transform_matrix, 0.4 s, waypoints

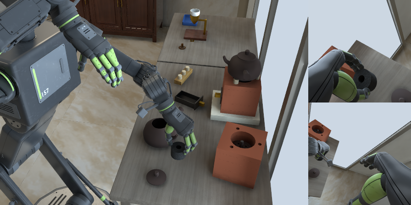R 353 -80 504, 0 0 -100, 100 0 0, 96, tips 15 -12 123, 21 106 124, 4 106 125, -13 107 122, -28 104 102. L 526 71 172, 0 0 -100, -99 12 0, 45, tips 15 -17 124, 24 -76 126, 7 -77 126, -10 -43 56, -22 -41 51. Base. Camera 810 -683 984, -35 71 -62, 90 44 0
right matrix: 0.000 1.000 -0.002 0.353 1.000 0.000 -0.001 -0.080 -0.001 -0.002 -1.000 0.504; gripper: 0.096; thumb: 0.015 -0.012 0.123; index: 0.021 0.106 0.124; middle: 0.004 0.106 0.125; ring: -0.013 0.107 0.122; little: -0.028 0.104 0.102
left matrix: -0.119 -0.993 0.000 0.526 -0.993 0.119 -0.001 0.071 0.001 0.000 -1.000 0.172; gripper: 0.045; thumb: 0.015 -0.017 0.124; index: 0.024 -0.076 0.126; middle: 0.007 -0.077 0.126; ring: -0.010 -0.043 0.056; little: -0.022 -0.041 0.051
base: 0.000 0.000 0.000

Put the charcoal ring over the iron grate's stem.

right matrix: 0.000 1.000 -0.003 0.353 1.000 0.000 -0.002 -0.080 -0.002 -0.003 -1.000 0.504
left matrix: -0.118 -0.993 0.006 0.635 -0.993 0.118 0.003 0.161 -0.003 -0.006 -1.000 0.224; gripper: 0.030; thumb: 0.015 -0.028 0.123; index: 0.023 -0.071 0.125; middle: 0.006 -0.071 0.124; ring: -0.010 -0.042 0.056; little: -0.021 -0.040 0.052
